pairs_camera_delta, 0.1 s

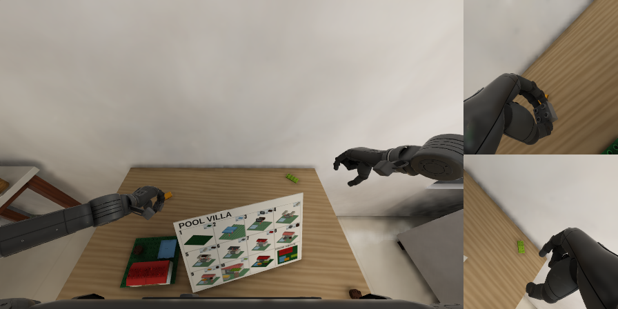R 370 66 509, 0 68 73, -26 -71 66, 32, tips 15 15 125, 15 79 126, 6 44 75, -10 40 66, -22 39 59. L -302 207 627, 0 68 74, -19 72 -67, 26, tips 15 -26 124, 24 -67 125, 6 -67 125, -10 -42 56, -22 -42 51. Base. Head 0 47. Camera 729, 0 -68 -73

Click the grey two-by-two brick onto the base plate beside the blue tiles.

R: position x=+0 y=+0 z=+0 rotation rx=+0.0 ry=+0.0 rz=+0.0 grip=-1 thumb thumb_x=+0 thumb_y=+0 thumb_z=+0 index index_x=+0 index_y=-1 index_z=+0 middle middle_x=+0 middle_y=+0 middle_z=+0 ring ring_x=+0 ring_y=+0 ring_z=+0 little little_x=+0 little_y=+0 little_z=-1 | L: position x=-3 y=+55 z=-16 rotation rx=-0.4 ry=-4.1 rz=-4.4 grip=-15 thumb thumb_x=+1 thumb_y=-19 thumb_z=-5 index index_x=-1 index_y=+9 index_z=-2 middle middle_x=-1 middle_y=+10 middle_z=-4 ring ring_x=+0 ring_y=+0 ring_z=+0 little little_x=+0 little_y=+0 little_z=+0 | base forward=+0 left=+0 turn_left=+0.0
